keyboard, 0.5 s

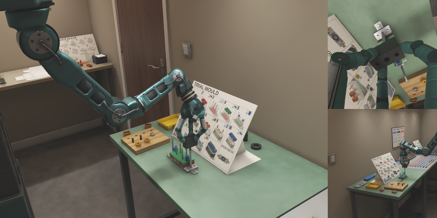R 71 588 1073, -5 100 -1, -87 -4 49, 37, tips 0 -18 151, 35 20 152, -19 11 152. Base. Camera 746, -3 39 92, 100 7 0

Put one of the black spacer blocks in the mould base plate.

> f12 x15 index 2 1 0 middle -1 0 0
